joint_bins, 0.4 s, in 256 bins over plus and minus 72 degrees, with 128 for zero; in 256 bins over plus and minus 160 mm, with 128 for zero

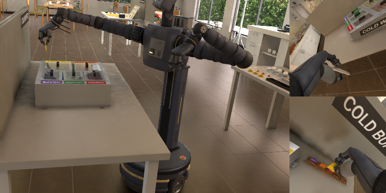R joints 109 71 -97 79 70 -72 39, 592 -554 185, 1 -1 -100, 86 -50 1, 0, tips 15 41 124, 23 55 125, 6 55 125, -10 40 58, -21 40 53. L joints 104 99 -72 129 99 -80 17, 370 371 220, 0 -1 -100, -96 26 0, 24, tips 15 -27 124, 23 -67 126, 7 -66 126, -10 -40 66, -21 -39 59. Torso joints 594. Base. Camera 1509 1254 576, -68 -65 -34, -71 70 9

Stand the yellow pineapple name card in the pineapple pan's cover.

134 110 123 139 125 118 155 0 128 128 128 128 128 128 128 128 128 128 128 128 128 128 128 127 128 128 128 128 128 128 64 128 128 128 128 128 128 128 128 128 128 128 128 128 128 128 128 128 128 128
